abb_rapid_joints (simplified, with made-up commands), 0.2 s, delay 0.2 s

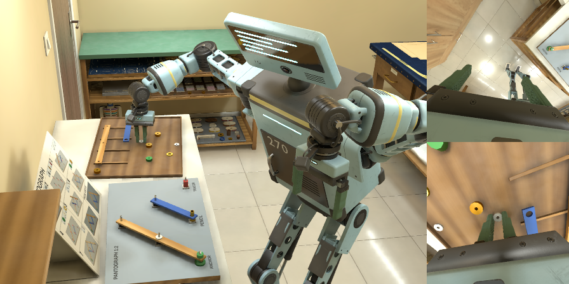R joints 84 104 -85 95 95 -67 -59, 283 -660 25, 0 0 -100, 76 -65 0, 18. L joints 1 132 34 85 128 -99 18, 453 418 389, 0 0 -100, 0 -100 0, 110. Torso joints 444. Base. Camera 1246 1062 1067, -54 -70 -47, -79 61 1
T_ROB_R: MoveAbsJ [84.3,104.3,-84.7,95.3,95.0,-67.4,-59.2], v10, fine, tool0;
T_ROB_R: g_MoveTo 18.0;
T_ROB_L: MoveAbsJ [1.3,132.0,34.3,84.6,128.3,-98.8,18.0], v10, fine, tool0;
T_ROB_L: g_MoveTo 110.0;
Set_torso [444.3];
Set_base [0.0,0.0,0.0];

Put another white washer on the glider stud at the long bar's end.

T_ROB_R: MoveAbsJ [89.2,103.9,-74.3,101.6,93.9,-82.0,-51.2], v300, fine, tool0;
T_ROB_R: g_MoveTo 14.3;
T_ROB_L: MoveAbsJ [1.3,132.1,34.3,84.4,128.4,-98.9,17.9], v10, fine, tool0;
Set_torso [443.5];
